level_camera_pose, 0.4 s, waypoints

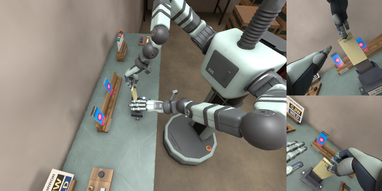R -53 537 464, 8 96 -27, -99 12 12, 1, tips 13 32 105, 20 46 105, 5 46 105, -8 33 48. L 5 600 374, -49 83 26, 87 49 8, 25, tips 47 -87 62, 22 -120 81, 3 -129 86, -15 -122 82. Base. Camera 758, 0 80 60, 100 0 0
R487634366508596473401512512001t500500500i500500500m500500500r500500500 L501650344451583526587549508025t500500500i500500500m500500500r500500500 B500500500

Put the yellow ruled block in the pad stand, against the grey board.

R486636366513596476402515509000t500507497i500496498m500496498 Lt499500500i500501501m500501501r500500499
